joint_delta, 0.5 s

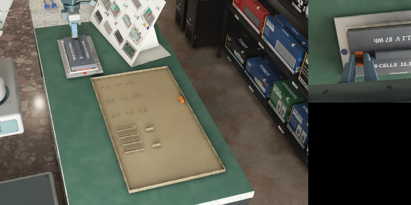R joints -39 38 6 102 -6 40 50, 434 364 60, 1 1 -100, -1 -100 -1, 13. Torso joints 550. Base. Camera 219 -1300 1105, 25 71 -65, 95 -30 4

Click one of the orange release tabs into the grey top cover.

R498515498499498486501487 B500500500
